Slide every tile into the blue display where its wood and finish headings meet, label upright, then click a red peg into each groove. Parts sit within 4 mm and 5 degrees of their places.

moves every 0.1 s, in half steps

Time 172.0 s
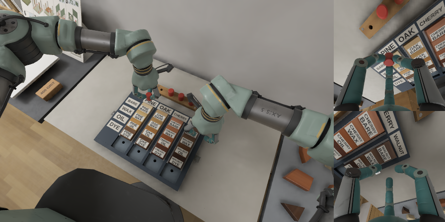C562 R530642305499600500600501504035t500471645i520512645m479512645e581569258 L479640342500600501580500440019t500517646i516491646m485491646e410564331

Rt500501501i504502501m496502501 L428498386499444501500t500477487i472517480m526516481e431508501
L427498379500442500500t500476486i471518479m527517480e436508498
R499498499 L424500374500440500500e443514496
L425502372500440500500
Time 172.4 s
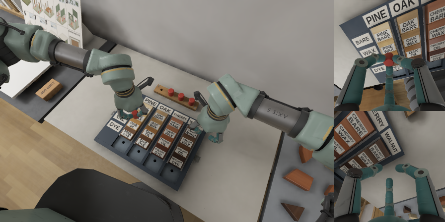C562 R533642306500600500600500500037t500473646i522513646m477513646e582570257 L466641321500600501596500471019t500517646i516491646m485491646e398565330

L428508378497442500500
L443522403497456500500
L460532432497472500500
L479526464t500478488i474517482m525515483
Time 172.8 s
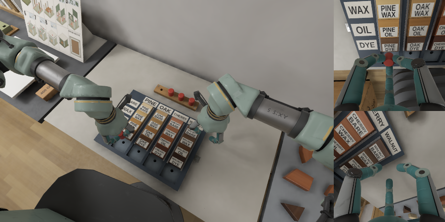C562 R533642306500600500600500500039t500473646i524514646m476514646e582570257 L455644303500600500600500499019t500517646i516491646m485491646e392571330

L491516483t500483492i479514487m519512488
hold
Lt500483491
Li479513487
L499498499
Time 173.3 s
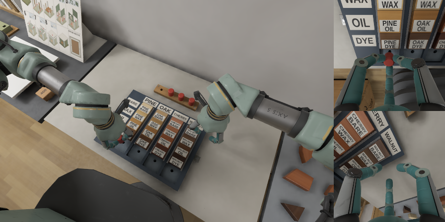C562 R533642306500600500600500500039t500473646i524514646m476514646e582570257 L454646301500600500600500500020t500517646i516491646m485491646e392573330

hold
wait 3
L500498500
hold
hold
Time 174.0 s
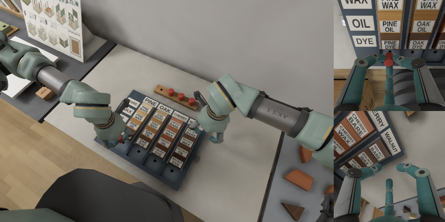C562 R533642306500600500600500500039t500473646i524514646m476514646e582570257 L454646302500600500600500500020t500517646i516491646m485491646e392573330

L500498497
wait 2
L501510496503500500500
R496498502500502500500 L503520494
R488498522500514500500 L503524494503500500500
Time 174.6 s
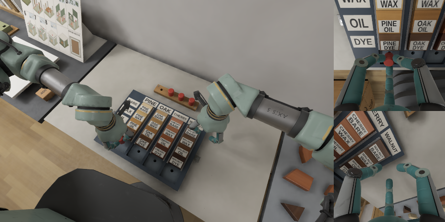C562 R533642306500600500600500500039t500473646i524514646m476514646e582570257 L455649301500600501600500500020t500517646i516491646m485491646e393574330

R475498550500530500500 L501518499
R458496586500558500500 L500514500
R446498614500580500500 L497514500
R438496628501592499500 L499514499
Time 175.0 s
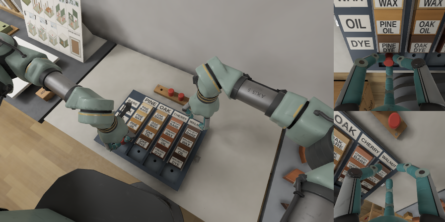C562 R526642322499600500593500464039t500473646i524514646m476514646e573572267 L455651301500600501600500500020t500517646i516491646m485491646e394576331

R439498629501594499500 L499516499t500480489i477515484m522514485
R440498622501588499500 L499518499t500478487i474517481m525515482
R447502612501580499500 L497520497t500476486i472518479m527517480
R456508593501562499500 L497518497
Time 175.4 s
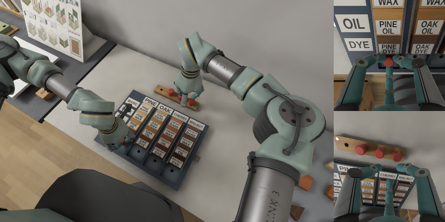C562 R516642343500600499563499422039t500472646i524514646m476514646e554575282 L455653301501600502600499500019t500517646i516491645m485492645e394577331

R466514575503544500500 Lm527516481
R480512545503524500500 L499502499i471516479m528516480
R491508522 L500494497
hold
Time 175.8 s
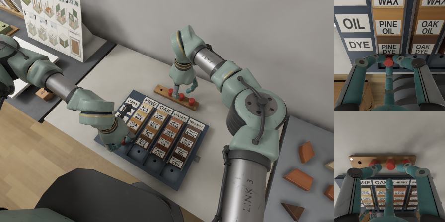C562 R512645351500600500551500414039t500472646i524514646m476514646e542577288 L455653301501600501600499500019t500517646i516491646m485491645e394578331

L500494497
Lt500481490i477514485m522513486
R500496494 Lt500483492i479513488m520512488
Lt500480490i476514485m523513485
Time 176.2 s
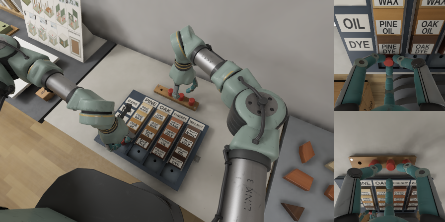C562 R512645351500600500551500414039t500472646i524514646m476514646e542578288 L455653301500600501600500500020t500517646i516491646m485491645e394577331

R501498496 Lt500476487i472517480m527516481
R503506494 Lt500475485i471517478m528516479
R504514493
R503522491
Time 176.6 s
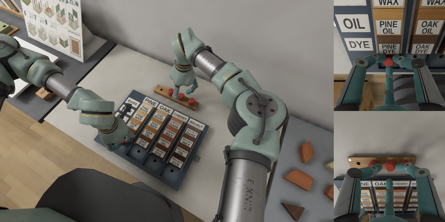C562 R512646351500600500551500414039t500472646i524514646m476514646e543578287 L455653301500600501600500500019t500517646i516491646m485491645e394577331

R503524494
R501524496
R501522496
R500516494
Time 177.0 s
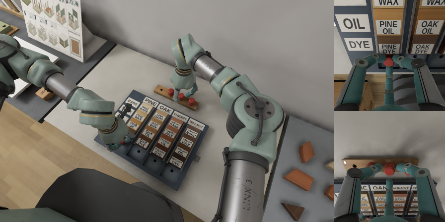C562 R513651351500600500551500414039t500472646i524514646m476514646e543581287 L455653301500600501600500500019t500517646i516491646m485491645e394577331

R500508494
R500502497
R500500497
hold
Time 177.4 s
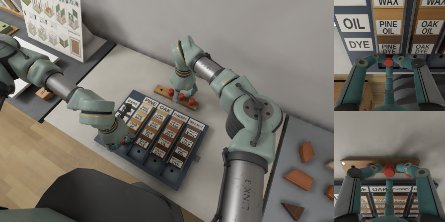C562 R513652351500600500551500414039t500472646i524514646m476514646e543582287 L455653301500600501600500500019t500517646i516491646m485491645e394577331

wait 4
R501496496
R501496493
hold
hold
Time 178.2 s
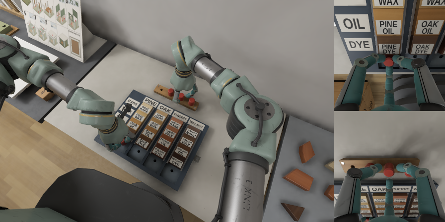C562 R513652350500600500551500414039t500472646i524514646m476514646e543582287 L455653301500600501600500500019t500517646i516491646m485491645e394577331

R500496497
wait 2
Rt500504500i496498500m504498500 Lt500487494i484510491m515509491
L500498497t500501500i499500500m501500500
Rt500504500 Lt500502500i501499500m499499500
Rt500504500i496498500m504498500 L499496499t500502500i502499500m498499500
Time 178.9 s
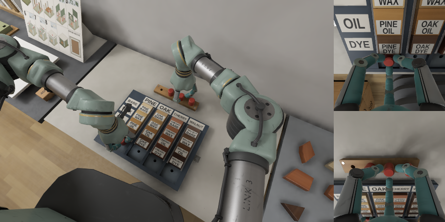C562 R513652350500600500551500414033t500476646i521512646m478512646e543582287 L455653301500600501600500500022t500519646i517490646m484491646e394577331

Rt500504500m504498500 L497480500t500503500i503499500m497498500
Rt500504500i497498500 L493460507t500507500i506497500m494496500
Rt500504500i496498500m504498500 L481442529t500508499m494496500
Rt500499500i496498500m504498500 L466438556t500506500m495497501
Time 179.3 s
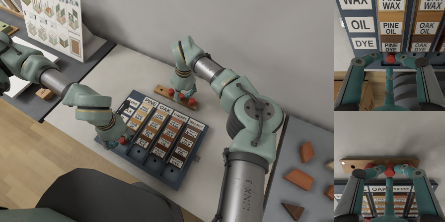C562 R513652351500600500551500414024t500480647i518511647m483510646e543582287 L454648303500600501600500500035t500526646i522487646m479487646e391573330

Rt500499500i501500500m504498500 L449454584t500502500
R500496497t500505498i495497498m504497498 L438474601497500500500i501499500
R500486497t500516493i483490490m516491490 L436490607
R501472496t500520491i476486486m521488486 L440496602
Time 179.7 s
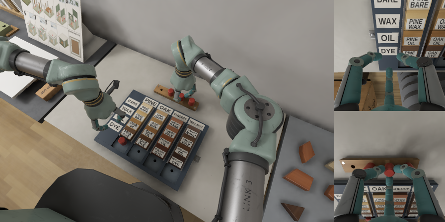C562 R513652350500600500551500414021t500481646i517510646m485509646e543582287 L444642320501600500600499500039t500528646i524486646m476486647e376568326

R498454490 L449496584
R495444479 L462496561501502501500
R484446455 L478496535
R477456431i478487486
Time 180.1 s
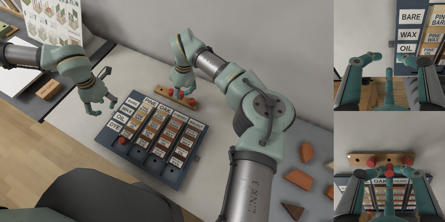C562 R511643348500600501551500414020t500482646i516510646m486509645e546576286 L436642333500600500600500500040t500528646i524486646m476486647e368567323

R467474412
R464486401t500518491i476486485m522488486e543504477 Le506502503
R458496392t500520489i474484482m524486483
R455498384t500523487i471483479m527485480
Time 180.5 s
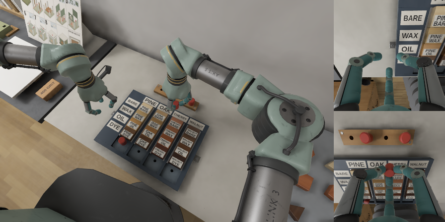C562 R506640334500600501551501414019t500482646i516510646m486509645e555575281 L436642333500600500600500499040t500528646i524486646m476486647e368567322

R451498374t500521488i472484481m525486482
R448498369t500522487i471483479m526485481
R446498364t500523487i470482478m528484480
R447498363
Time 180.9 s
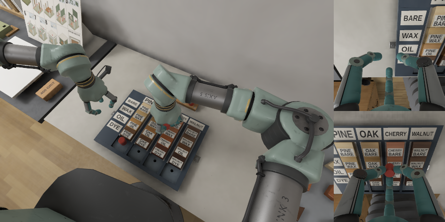C562 R496640309500600501551501414019t500483646i516510646m486509645e559577279 L436642333500600500600500500040t500528646i524486646m476486647e368567322

R449502367
R452510376
R462522404
R474530432t500521489i472484481m525486483
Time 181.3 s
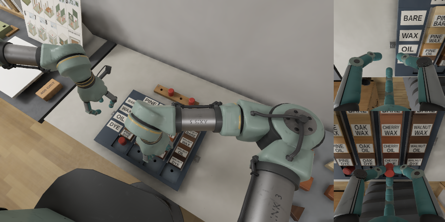C562 R487642288500600501551501414019t500483646i516510646m486509645e557581280 L436642333500600500600500500040t500528646i524486646m476486647e368567323

R488526464t500516492i478487486m520489488
R497516483
R500506494
Ri477487486
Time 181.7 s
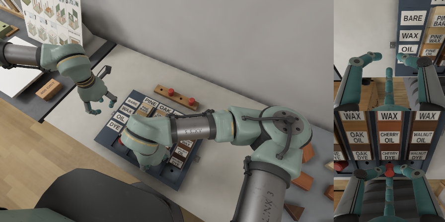C562 R486646284500600500551500414019t500482646i516510646m486509645e555584281 L436642333500600500600500500040t500528646i524486646m476486647e368567323

hold
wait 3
L503496497
R501498499 L504496496
hold
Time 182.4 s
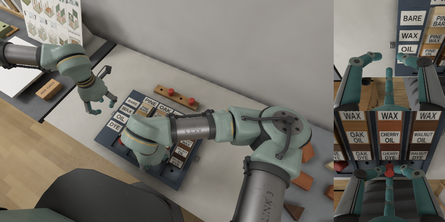C562 R486646284500600500551500414019t500482646i516510646m486509645e555584281 L436642333500600500600500500040t500528646i524486646m476486647e369567323

Rm520490488
R503498497
hold
hold
R501508496503500500500 L523498505
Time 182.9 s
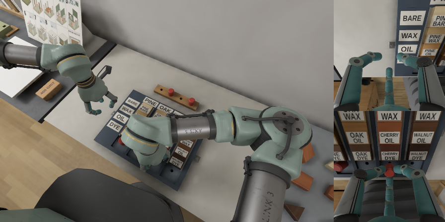C562 R486646284500600500551500414019t500482646i516510646m486509645e555584281 L437642333500600500600500500040t500528646i524486646m476486647e369567323

R501518496 L549498515
R503522494503500500500 L583498528
R503518497 L607498538
R503514497 L627496545500498500500
